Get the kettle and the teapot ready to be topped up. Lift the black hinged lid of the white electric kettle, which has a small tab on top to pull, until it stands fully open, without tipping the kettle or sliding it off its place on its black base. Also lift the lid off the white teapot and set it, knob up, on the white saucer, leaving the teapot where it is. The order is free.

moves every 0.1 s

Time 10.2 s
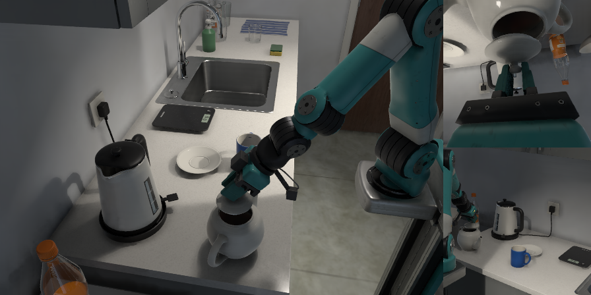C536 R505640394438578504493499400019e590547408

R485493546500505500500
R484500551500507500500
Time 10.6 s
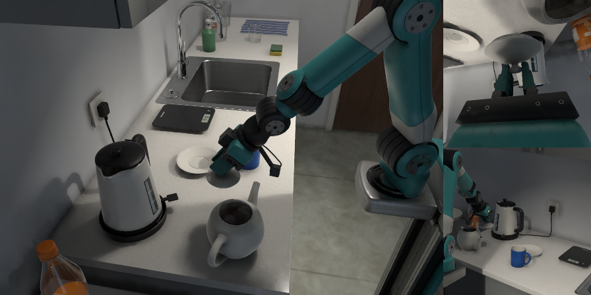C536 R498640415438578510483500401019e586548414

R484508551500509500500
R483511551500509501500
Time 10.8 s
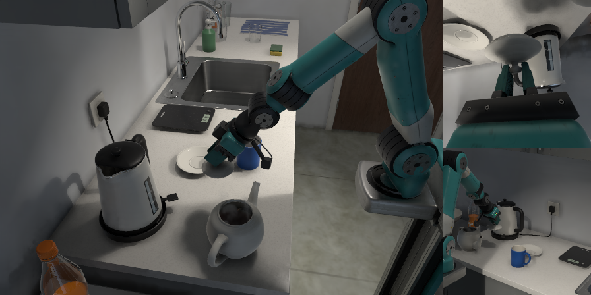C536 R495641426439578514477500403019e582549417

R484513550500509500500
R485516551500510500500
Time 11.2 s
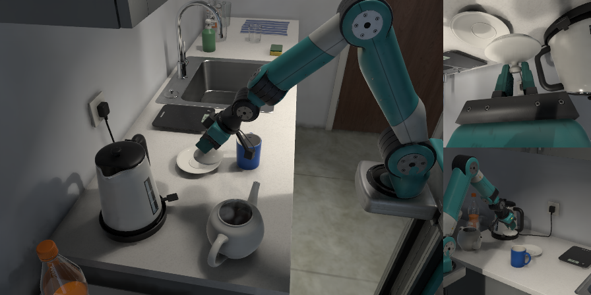C536 R488648448442578522464500407019e572554425

R485523547500508500500
R487526543500507501500
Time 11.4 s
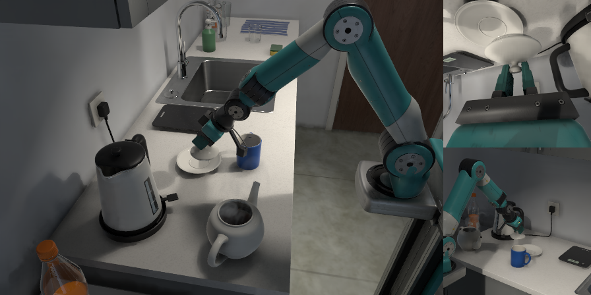C536 R485653458443578525459500409019e566559430

R488528540500506501500
R490528530500505500500
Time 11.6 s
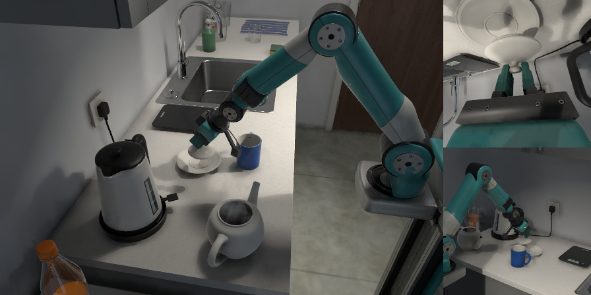C536 R482659467444578528455499411019e561563435

R494525519
R497518509
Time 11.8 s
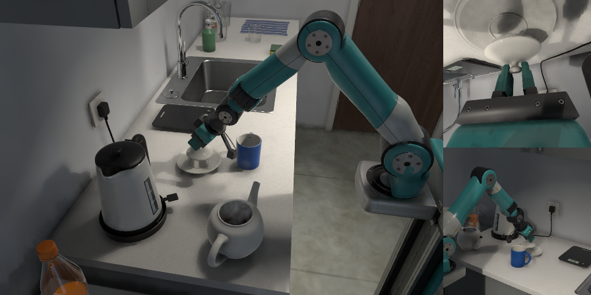C536 R481665472445578529453499412019e557568438

R499513504
R500506499
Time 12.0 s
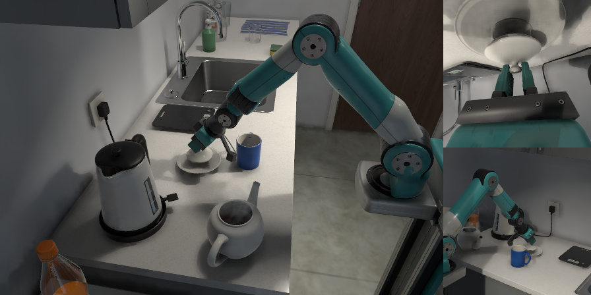C536 R480668473445578529453500412019e556570439

R500502499
hold
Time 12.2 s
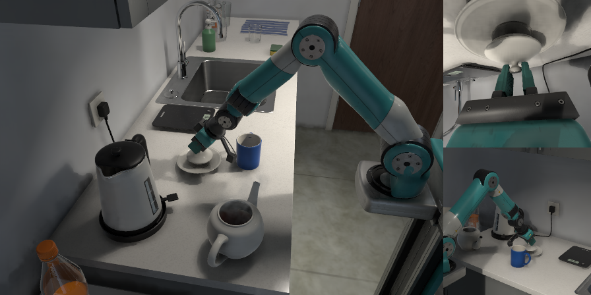C536 R480668473445578529453500412019e555570439

hold
hold
R499505500
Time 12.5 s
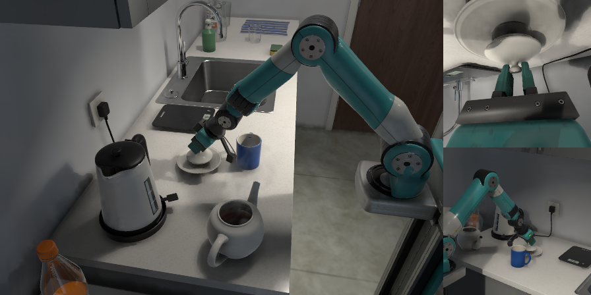C536 R480668473445578529453500412019e555570439

R498509499
R498510499501500500500
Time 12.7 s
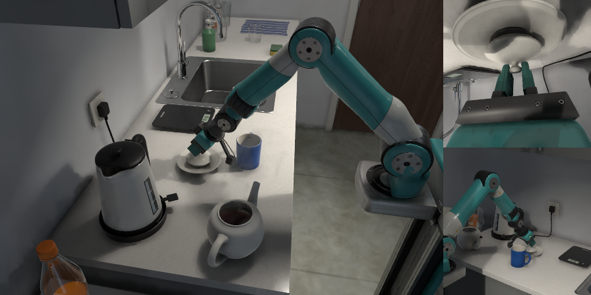C536 R480671472445578529453500412019e554571439

R500507500
R500506500
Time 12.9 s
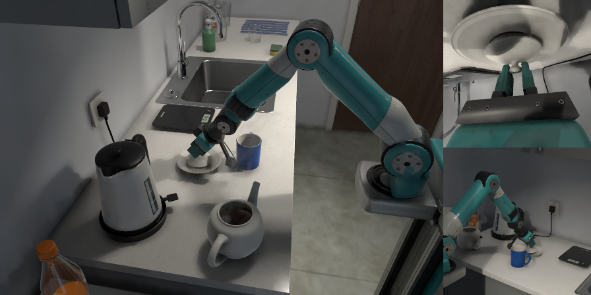C536 R480672473445578530453500412019e553572439

R500504500
hold
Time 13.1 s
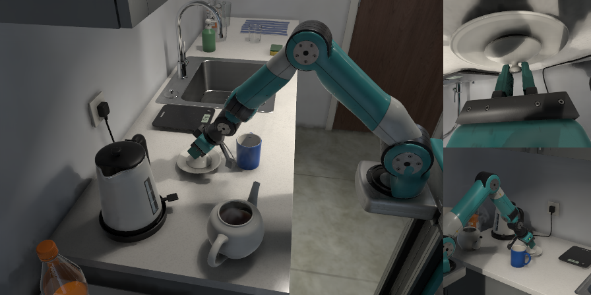C536 R480673472445578530453500412019e552573440

hold
R501500500
R501501500
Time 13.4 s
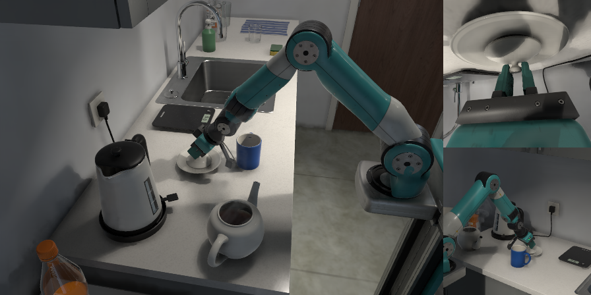C536 R480673472445578530453500412019e552573440

R500500500
hold
hold
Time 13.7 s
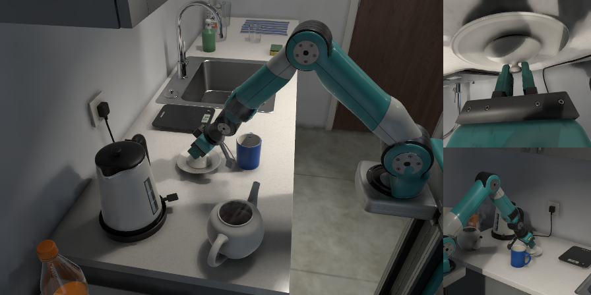C536 R480673472445578530453500412019e552573440

hold
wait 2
R500500500500500500523
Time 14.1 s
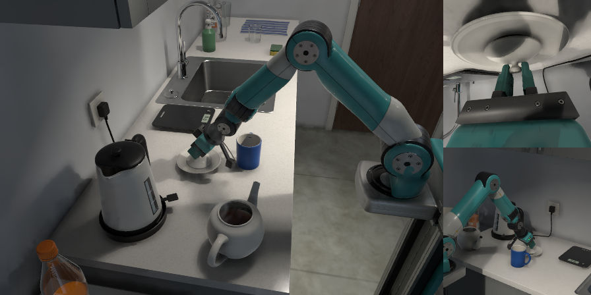C536 R480673472445578530453500412019e552573440

hold
hold
